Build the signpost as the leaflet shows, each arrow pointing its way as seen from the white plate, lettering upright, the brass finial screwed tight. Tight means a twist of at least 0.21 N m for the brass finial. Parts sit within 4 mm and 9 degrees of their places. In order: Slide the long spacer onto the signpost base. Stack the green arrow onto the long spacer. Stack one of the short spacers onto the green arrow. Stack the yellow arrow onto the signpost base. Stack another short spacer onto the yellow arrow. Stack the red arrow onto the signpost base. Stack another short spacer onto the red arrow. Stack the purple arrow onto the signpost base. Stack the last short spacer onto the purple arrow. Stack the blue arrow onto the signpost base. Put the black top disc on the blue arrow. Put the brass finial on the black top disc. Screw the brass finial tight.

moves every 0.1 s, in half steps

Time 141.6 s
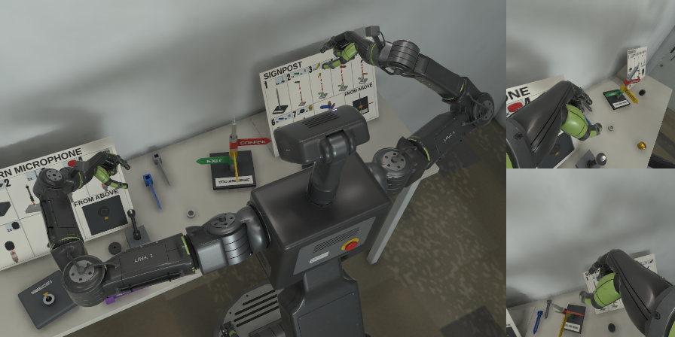C556 R560772522423564498498500600026t515518624i515576626m506543574r490540566l479539560e659789495 L427836461575567498498499400028t515483624i515424626m506457574r490459566l479461560e424797372

L452554427499548506500
L456558426500548510500
L464558422503548514500
L471558420504548516500
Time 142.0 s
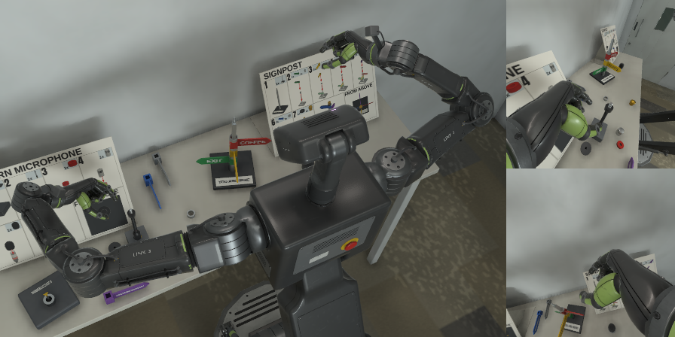C556 R560772522423564498498500600026t515518624i515576626m506543574r490540566l479539560e659789495 L417849443565572474463500407028t515483624i515424626m506457574r490459566l479461560e422802379

L477558419506548519500
L485556415509546521500
L490556412513544520500
L496556411515544519500
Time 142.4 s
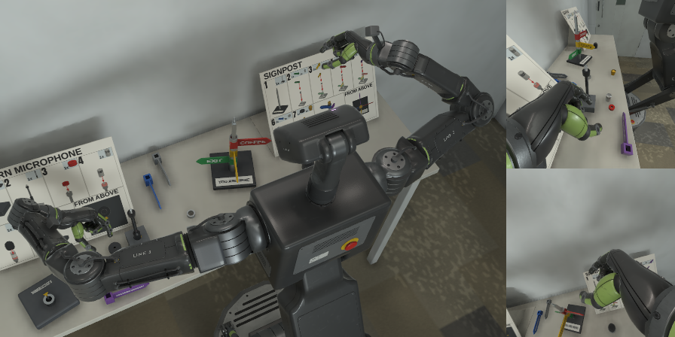C556 R560772522423564498498500600026t515518624i515576626m506543574r490540566l479539560e659789495 L413862424543582462434500425028t515483624i515424626m506457574r490459566l479461560e423803377

L498556412517540519500
L497554416519534518500
L498546427516526515500
L496538439512520509500
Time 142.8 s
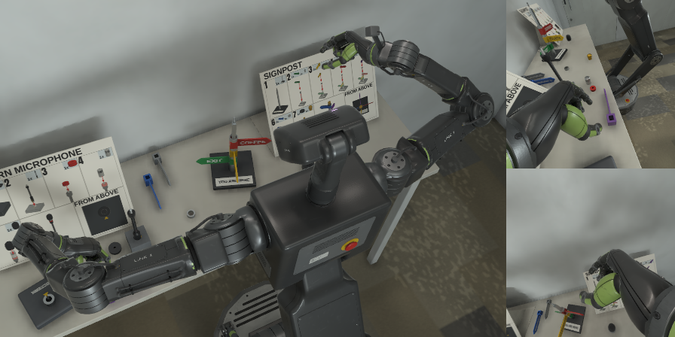C556 R560772522423564498498500600026t515518624i515576626m506543574r490540566l479539560e659789495 L411874407524590465418500443028t515483624i515424626m506457574r490459566l479461560e425799369

L497528460510514506500
L498518474505508505500
L501508487
hold
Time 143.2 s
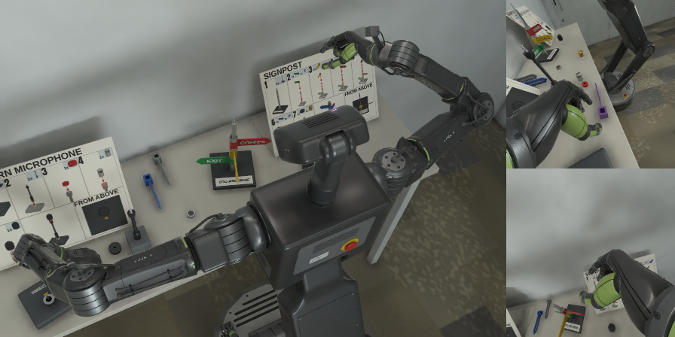C556 R560772522423564498498500600026t515518624i515576626m506543574r490540566l479539560e659789495 L410878402520592467415500447028t515483624i515424626m506457574r490459566l479461560e426797367

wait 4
L500496502
hold
hold
hold
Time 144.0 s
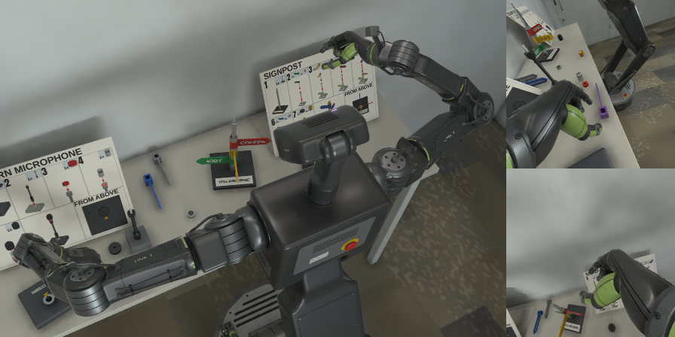C556 R560772522423564498498500600026t515518624i515576626m506543574r490540566l479539560e659789495 L410877402520592467415500447028t515483624i515424626m506457574r490459566l479461560e426797367

L512510497t500497500i500504500
L519522496t501493499i501508499m500500499r500500499l500500499
L525532494t500497500i500503500m500500501r500501500l501500500
L526538496t500494499i500506499m500500499r500500499l500500499
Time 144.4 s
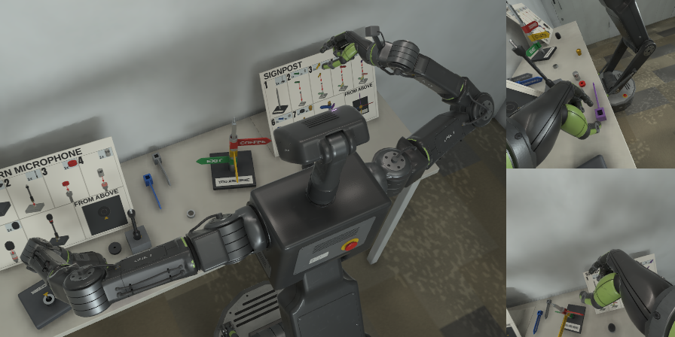C556 R560772522423564498498500600026t515518624i515576626m506543574r490540566l479539560e659789495 L414883401520592467415499447021t515479624i515429626m506457574r490460565l479461559e426797367

L519538496t499500500i500499500m500500501r500500501l500500501
L509534496t500501500i500499500
L503526497
L503518497
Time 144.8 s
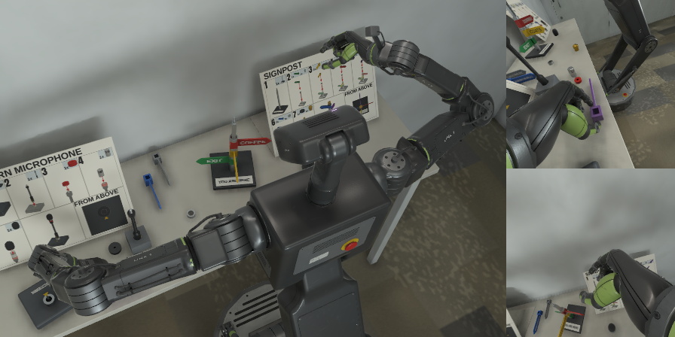C556 R560772522423564498498500600026t515518624i515576626m506543574r490540566l479539560e659789495 L416890400520592467415500447021t515479624i515428625m506457574r490460566l478461560e426800368

L504510499
hold
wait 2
Lt500496500i500505500
hold
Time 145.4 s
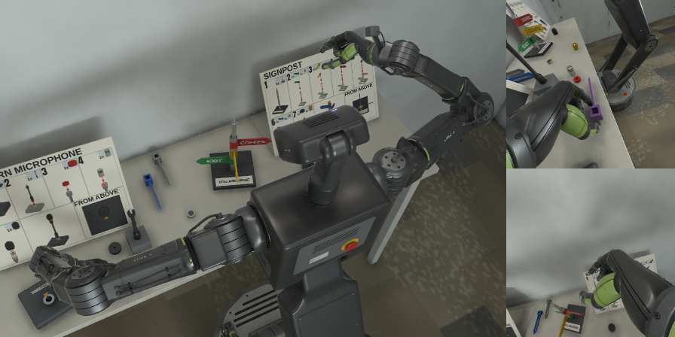C556 R560772522423564498498500600026t515518624i515576626m506543574r490540566l479539560e659789495 L416891400520592467415500447020t515478624i515429626m506457574r490460566l478461560e426801369

Lt500496500i500505500
Lt500497500i500505500
Lt500497500i500505500
Lt500497501i500506500
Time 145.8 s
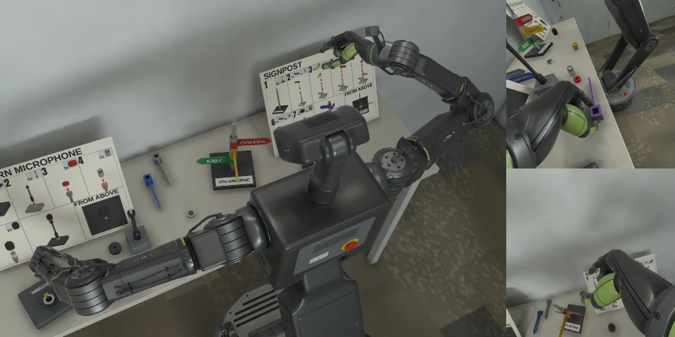C556 R560772522423564498498500600026t515518624i515576626m506543574r490540566l479539560e659789495 L416891400520592467415500447013t515474624i516435626m506457574r490460566l478461560e426801369

Lt500496500i500506500
Lt500497499i500505498l501500499
Lt501489497i502512496m500500497r500500498l501500498
Lt501481494i503518493r500500497l501500497
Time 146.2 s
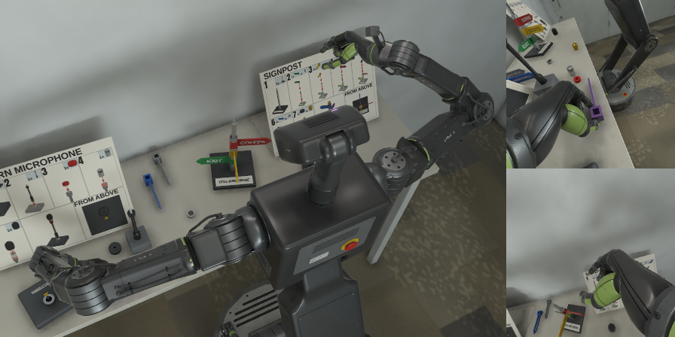C556 R560772522423564498498500600026t515518624i515576626m506543574r490540566l479539560e659789495 L416891400520592467415500447011t515473624i515438625m506457574r490460566l479461559e426801369

Lt501480493i503518493m500500497r500500497
Lt501479494i503519493m500500497r500500497l501500497
Lt502480494m500500497r500500497
Lm500500497r500500497l500500498
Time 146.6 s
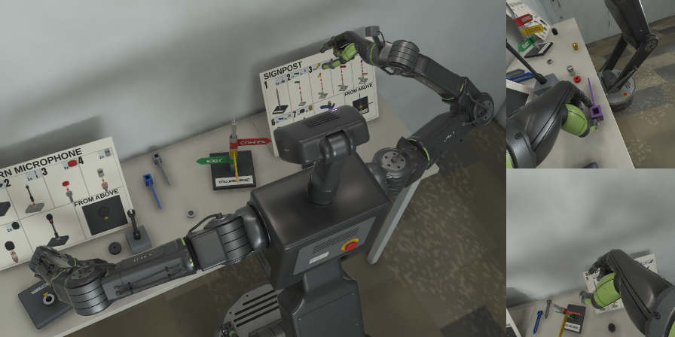C556 R560772522423564498498500600026t515518624i515576626m506543574r490540566l479539560e659789495 L416891400520592467415500447010t515472624i515439625m506456570r490460562l479461556e426801369

Lm500500497r500500497l500500498
L502488500
L503470503m500500497r500499497l500499498
L509444510500498500500
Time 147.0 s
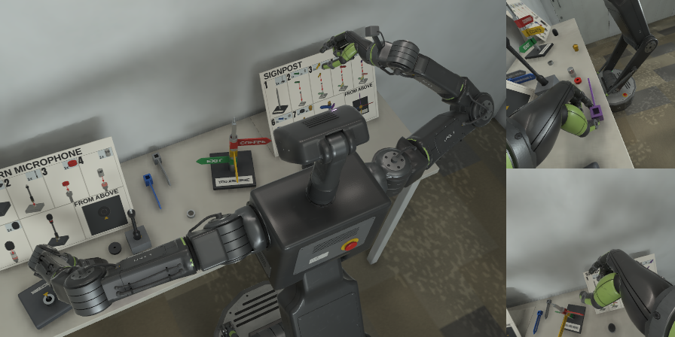C556 R560772522423564498498500600026t515518624i515576626m506543574r490540566l479539560e659789495 L416889401520592467415500447010t515472624i515439625m507456567r490460559l479460553e426799368

L515418519500494500500m500500497l500499498
L524400533498490498500
L536394549498486498500m500499498r500499499l500499499
L543398562497484497500e511476477
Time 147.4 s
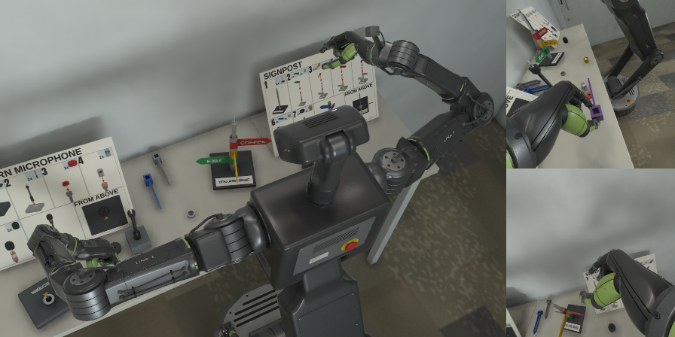C556 R560772522423564499498500600026t515518624i515576626m506543574r490540566l479539560e659789495 L421869408522592467419499441010t515472624i515439625m507456563r490459557l478459551e428790362

L547408571497480497500e507492486
L551416579497476497500r499499499
L554422582497476497500
L555430586497474497500
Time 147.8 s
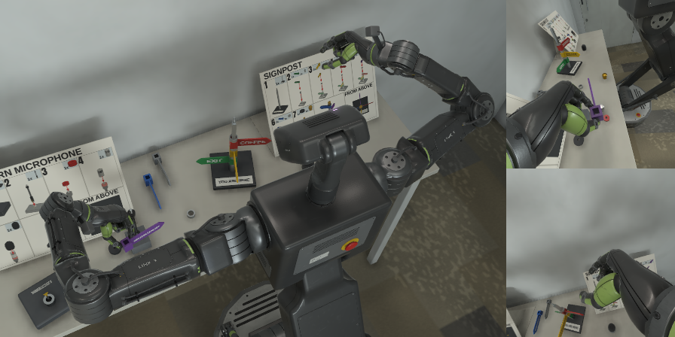C556 R560772522423564499498500600026t515518624i515576626m506543574r490540566l479539560e659789495 L432850426529591470430499429010t515472624i515439625m507455563r490458556l478459551e429789361

L557436587497472497500
L557442589499472496500
L557448589500470498500
L559452589500470498500
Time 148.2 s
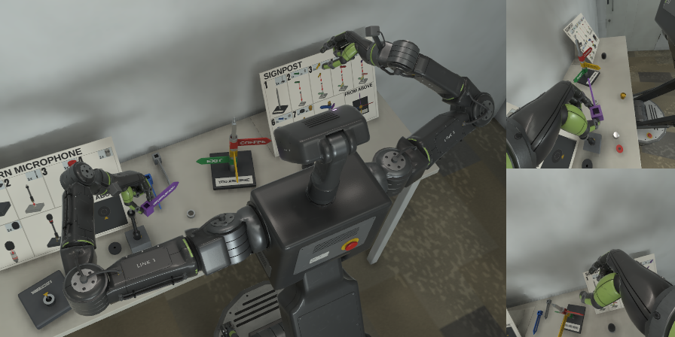C556 R560772522423564499498500600026t515518624i515576626m506543574r490540566l479539560e659789495 L445837446536590475446498416010t515472624i515439625m507455563r490458556l478458551e426793366

L559458589500470498500
L559462589500468498500
L559466589500468500500
L563468588500468500500
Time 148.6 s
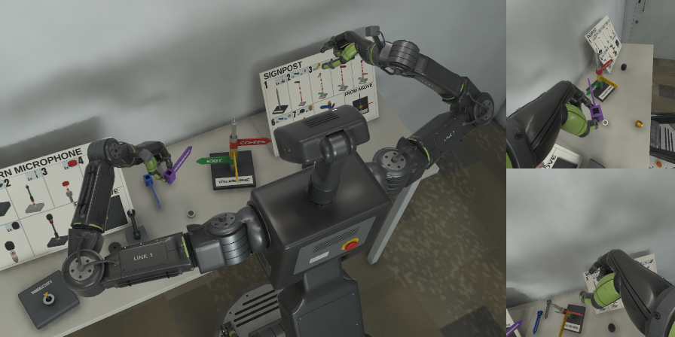C556 R560772522423564499498500600026t515518624i515576626m506543574r490540566l479539560e659789495 L458829466541590483467497406010t515472624i515439625m507455563r490458556l478458551e422799379

L563472588500468500500
L563474586502466502500e493514586
L565476586502466502500e496502591
L566478583500466502500e503500602
